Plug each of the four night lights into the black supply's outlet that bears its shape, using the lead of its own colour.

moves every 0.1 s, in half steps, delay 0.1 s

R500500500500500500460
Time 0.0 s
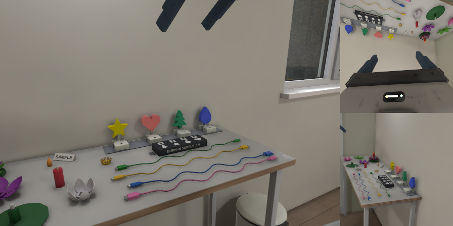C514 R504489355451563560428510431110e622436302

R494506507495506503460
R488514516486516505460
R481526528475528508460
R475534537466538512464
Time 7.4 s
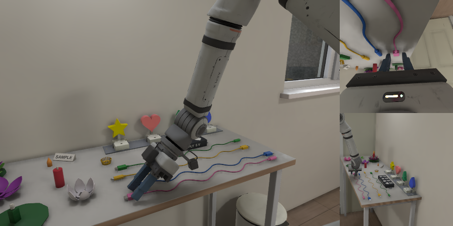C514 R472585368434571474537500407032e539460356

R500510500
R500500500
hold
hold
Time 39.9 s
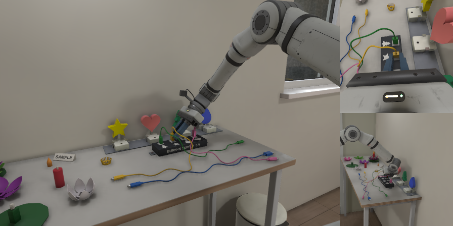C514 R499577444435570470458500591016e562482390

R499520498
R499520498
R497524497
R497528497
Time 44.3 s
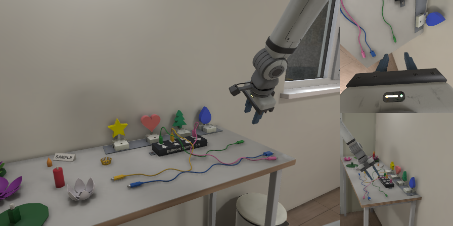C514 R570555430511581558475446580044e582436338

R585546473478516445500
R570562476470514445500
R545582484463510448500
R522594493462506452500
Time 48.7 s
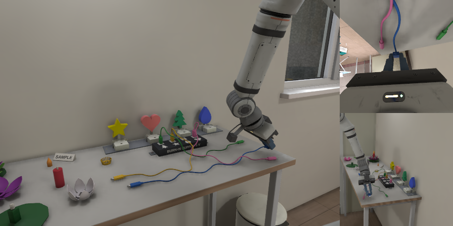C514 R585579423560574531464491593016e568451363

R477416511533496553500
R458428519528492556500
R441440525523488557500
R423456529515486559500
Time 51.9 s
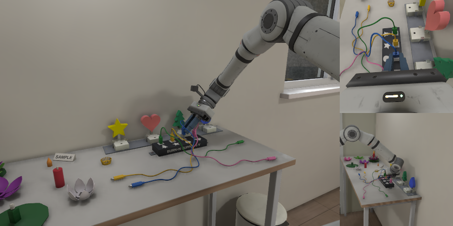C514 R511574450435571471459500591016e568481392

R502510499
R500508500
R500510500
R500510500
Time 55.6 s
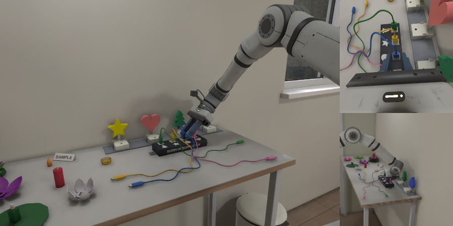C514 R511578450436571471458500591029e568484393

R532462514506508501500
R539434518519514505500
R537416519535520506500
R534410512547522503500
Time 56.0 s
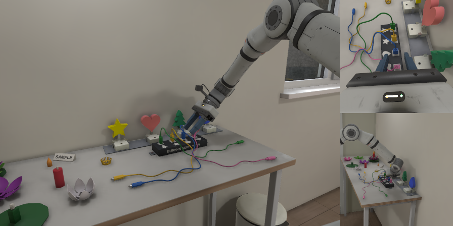C514 R515573452434571476462496592044e572477390

R535418506552524498500
R550442504550526489500
R570464500547528483500
R581482499543528473500
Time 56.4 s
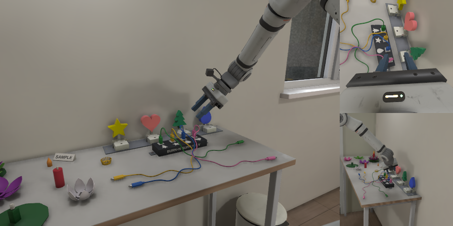C514 R524555454433573516479461590044e578456373

R582492499539528466500
R580498501535524459500
R578500500529522456500
R577504498524520450500
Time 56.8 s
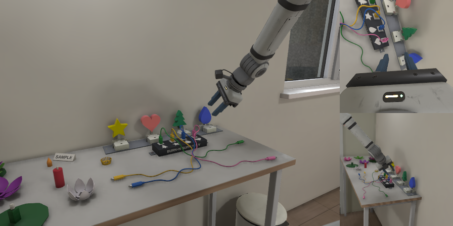C514 R540553454456576548484440579044e580446359

R572506499518520449500
R560508500511516455500
R546510499504512464500
R540512497500510467500
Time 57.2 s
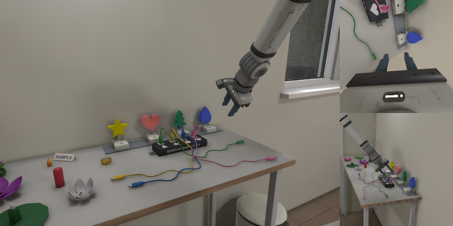C514 R555553454489577563473437572044e579443353

R539512499498510467500
R548522499494512457500
R556536499487514450500
R548554497478514445500
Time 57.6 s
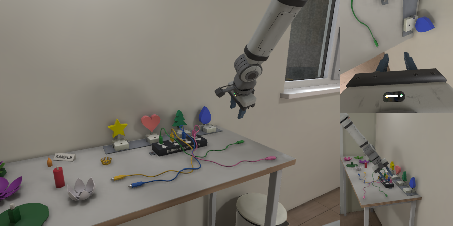C514 R565556453514578562463446576044e576444355

R533566498472514446500
R517580498467512449500
R507582498466510453500
R503572497472508464500
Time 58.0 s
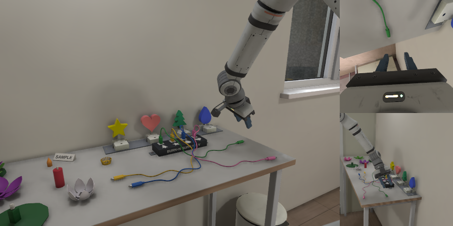C514 R572569453548576545455477587044e566456369

R501552496479508476500
R500526498
R500508500497502497500
hold
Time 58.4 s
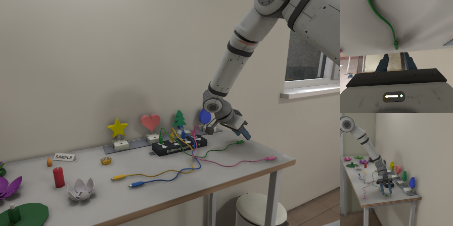C514 R573580452564571530458499591044e559469379

hold
R500500500500498500483
R496502499
R492504498
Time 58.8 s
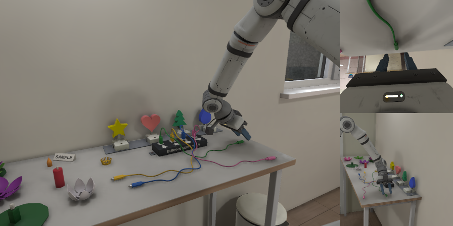C514 R573581452564571530458500591044e559469380

R488506497
R490504498
R490504498
R490504498
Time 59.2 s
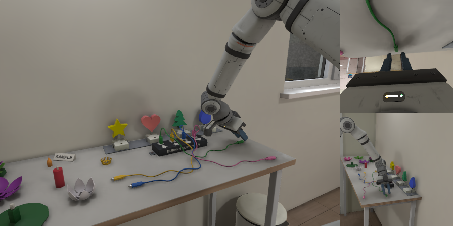C514 R571582452564571530457500590027e558470380

R492508498
R496510499
R498512500
R500512500
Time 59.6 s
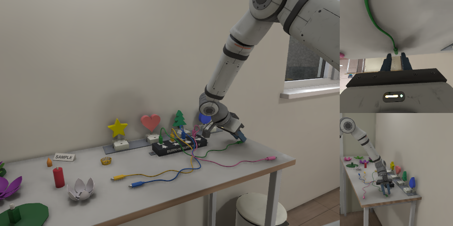C514 R569583452564571530457500590027e557471380

R500512498
R500512498
R500510500
R500510500
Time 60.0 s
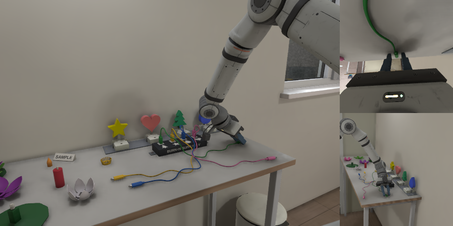C514 R569586451564571530457500590027e556472381

R500500500
hold
hold
hold
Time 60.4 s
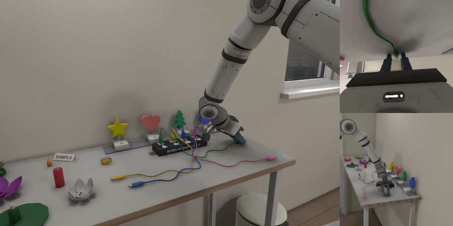C514 R569586452564571530457500590027e556472381

hold
hold
R500500500500500500473
hold
hold
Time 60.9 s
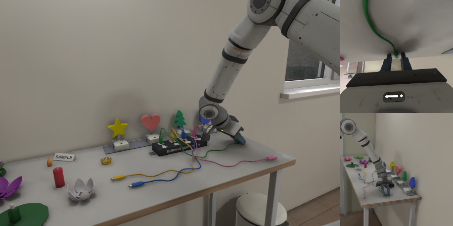C514 R569586451564571530457500590022e556472381

hold
hold
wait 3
R502472500509500506500
R502444500517502514500
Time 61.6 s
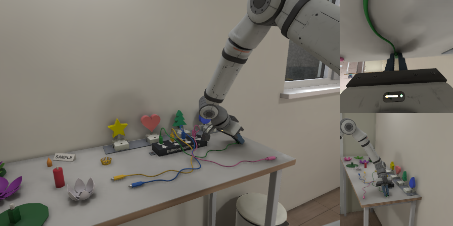C514 R569586452564571530457500590011e556472381

R500416500530502528500
R496406501538502540500
R489406504540502549500
R481414504537502552500
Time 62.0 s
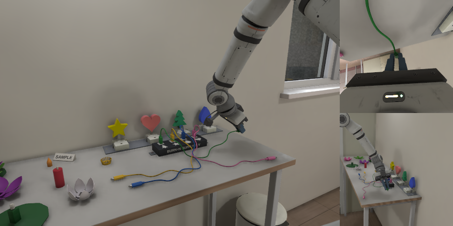C514 R569571452551574543460475588011e563458370

R463430510533502553500
R447442514528500556500
R432456517520498560500
R424470519512496561500
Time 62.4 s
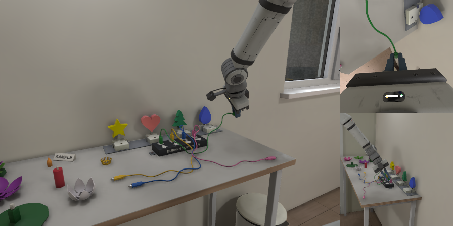C514 R563557453527576559475446580011e572446357

R419482520504494561500
R419490520498494559500
R419496522492496558500
R415500521486496558500
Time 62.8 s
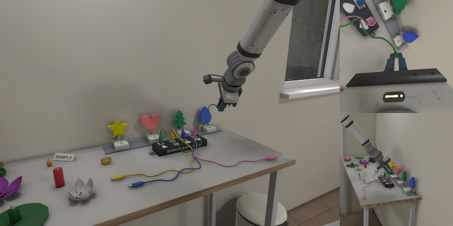C514 R546552457488576564503436576011e575444355

R410504522476494556500
R411510520469490552500
R407518527466490547500
R408528533463490545500
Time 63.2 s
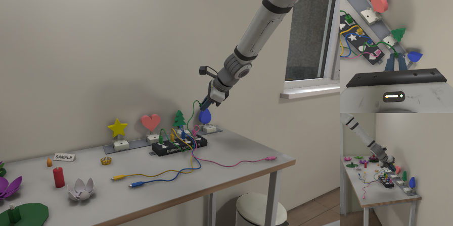C514 R528552461456574552522453585011e574449363

R427554540456492537500
R456578545454494530500
R484582539462498520500
R499566529475500510500
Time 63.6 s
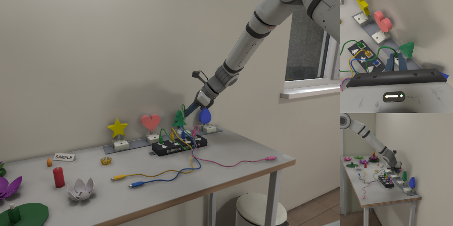C514 R513562468435571527526487596011e571465380

R503536513489502504500
hold
hold
hold
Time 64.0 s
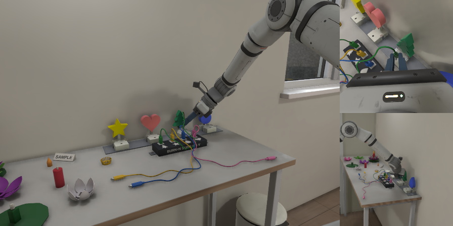C514 R513571472432571519527500596011e571475388

R500506498
R500514498
R501518496
R501518496
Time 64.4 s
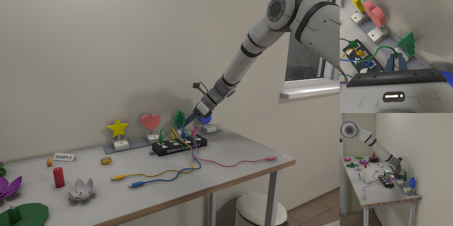C514 R513573471432571519527500596011e571475388

R500514498
R500510500
R500510500
R500510498
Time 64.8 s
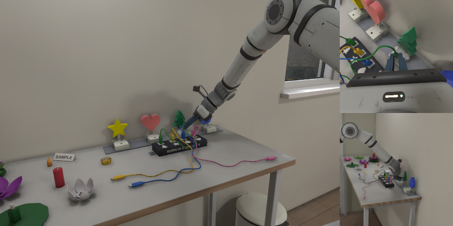C514 R513576471432571519527500596011e570477389

R500510500
R500508500
R500508500
hold
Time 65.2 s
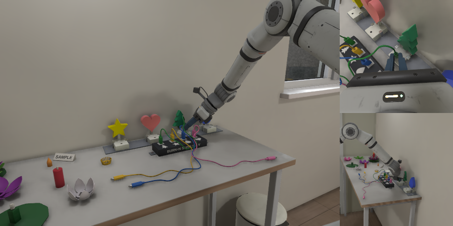C514 R513577471432570519526500596011e570478390

hold
R500510500
R500514500
R500516500
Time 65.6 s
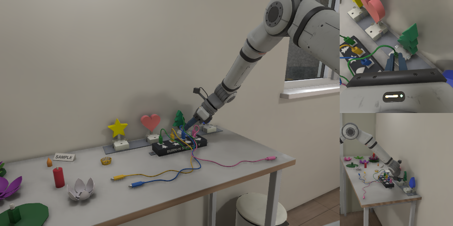C514 R513577471431570519526500596011e570478390

R500520500
R500522500
R500526500
R502528500
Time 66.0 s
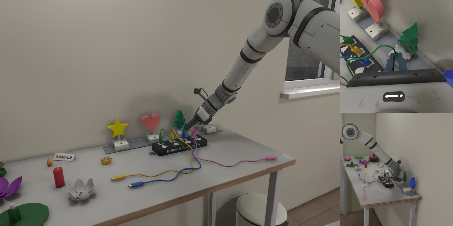C514 R513578471431570519526499596011e570478390

R502524500
hold
R502526500
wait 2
R502516500
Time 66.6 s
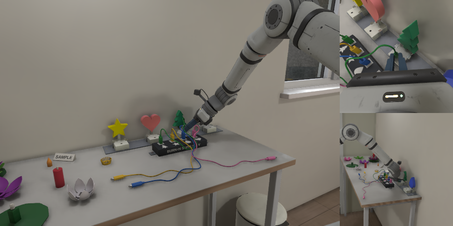C514 R513579471430569519526499596011e570479391

R502508500
R502500500
R502496500
R502494499
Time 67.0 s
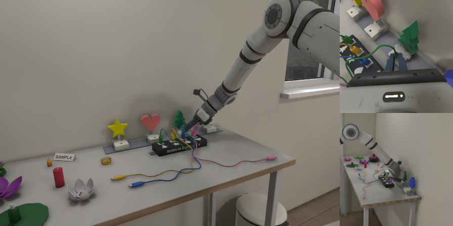C514 R513579471431570519526500596011e570479390

hold
hold
R502496499500500500533
R502498499
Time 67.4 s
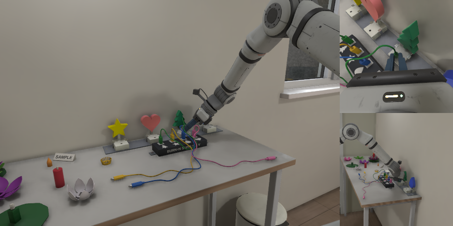C514 R513579471432571519527500596011e570478390

hold
R504496499
R517480496500502500500
R535456492502504499500
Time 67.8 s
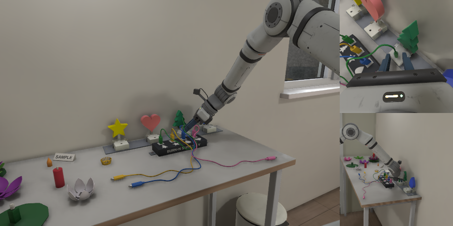C514 R513579471432571519527500596033e570478390

R544422490515508495500
R542400487529510490500
R550404471533512481500
R564424449533514473500
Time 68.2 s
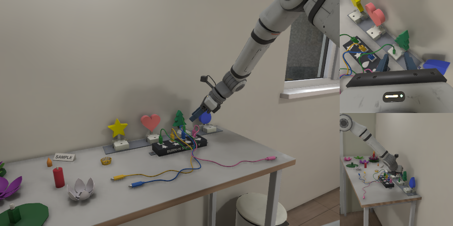C514 R522562468437570533532485594044e574465381

R580452433529516464500
R590474423525516457500
R590490423520512451500
R586498426516510450500
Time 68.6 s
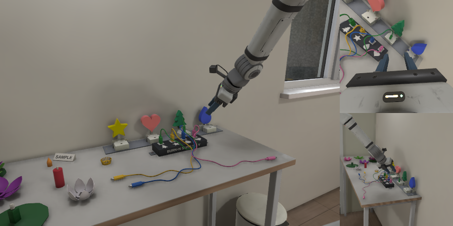C514 R539553455460575553534458584044e578447360

R583502429513508447500
R586506426505506444500
R584508425499506442500
R582512425494504441500
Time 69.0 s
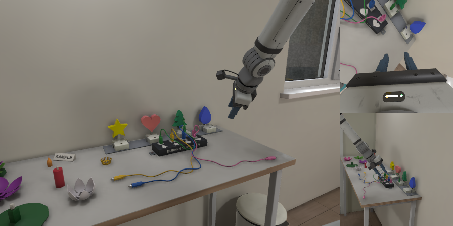C514 R556552440492579560518442579044e579439345

R578514430487504441500
R578518432482504444500
R573524435476504447500
R568530438471504450500
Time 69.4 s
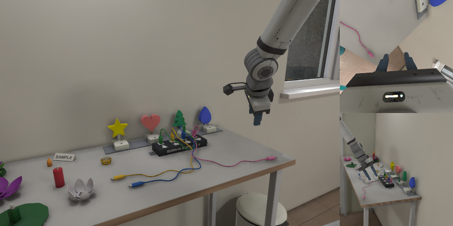C514 R572555425526581553497446584044e579437339

R558544448464504452500
R547558460461502456500
R531574474458500459500
R516586485458500461500
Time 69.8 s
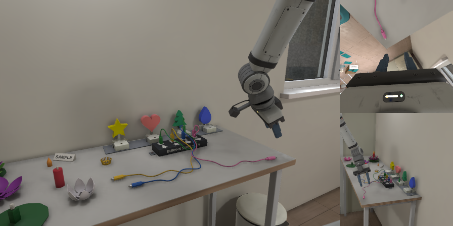C514 R584565415553578533484471594044e574440346

R506582493462500468500
R500566498471500477500
R500540498485500486500
R500518498493500494500
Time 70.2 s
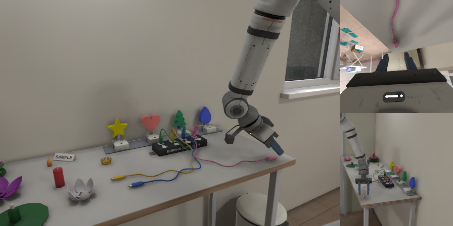C514 R585580414569571514481499598044e564454366

R500502500
hold
hold
hold
R500500500502498500483
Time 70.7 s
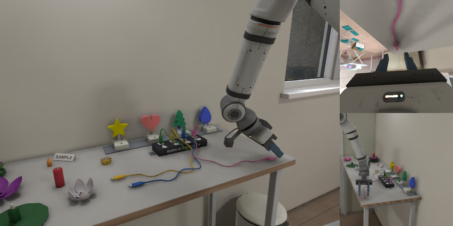C514 R585581414569571513481500598044e562457368

R496504499
R492506500500496500500
R490506500
R490506500500496500500
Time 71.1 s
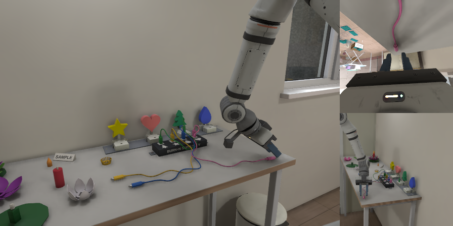C514 R584581414569571515479500598027e562457368

R492508498500496500500
R494510499
R498512500
R500512502
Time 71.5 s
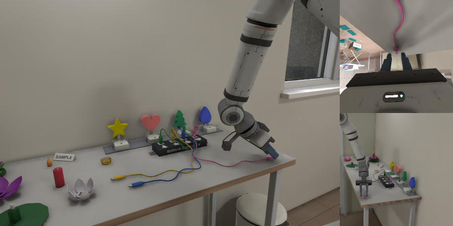C514 R583583414569571516477500597027e560458369

R500510500
R500510500
R500512500
R500512500
